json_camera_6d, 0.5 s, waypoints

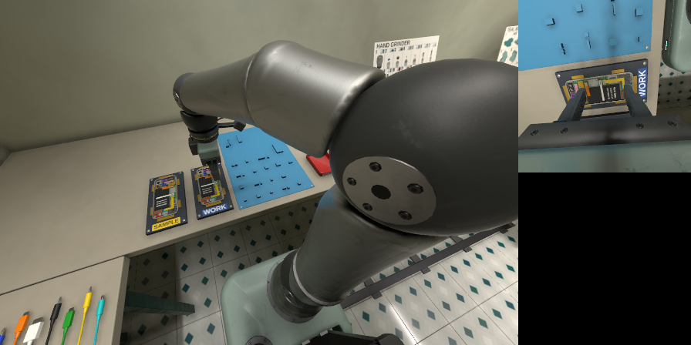R -132 -13 519, 0 65 76, 27 73 -62, 60. Camera 484, 0 -65 -76
{"arm": {"position": [-0.132, -0.013, 0.519], "rotation": [0.962, -0.206, 0.180, 0.274, 0.732, -0.623], "gripper": 0.060}}

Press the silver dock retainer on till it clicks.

{"arm": {"position": [-0.125, -0.035, 0.517], "rotation": [0.962, -0.208, 0.179, 0.275, 0.733, -0.623], "gripper": 0.060}}
